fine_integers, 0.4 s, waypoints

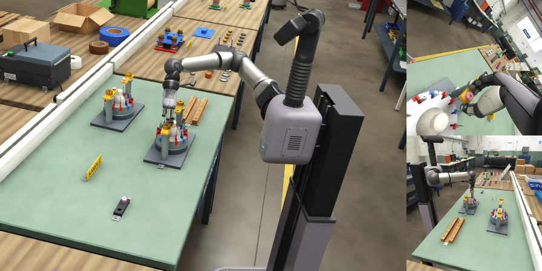R 438 -211 164, 0 1 -100, 12 99 1, 30, tips 13 17 105, 20 61 105, 5 58 104, -8 34 55. Base. Camera 536 1289 1000, -13 -85 -51, -99 9 11
43790,-21145,16386,-1961,-31325,-171,2977,1286,1710,10475,1983,6099,10514,495,5796,10422,-824,3370,5549,0,0,0

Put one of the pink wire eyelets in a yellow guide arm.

44504,-19493,20282,-4514,-31073,13,3790,1277,1734,10474,1964,6131,10541,495,7411,10629,-826,3381,5488,8,30,10
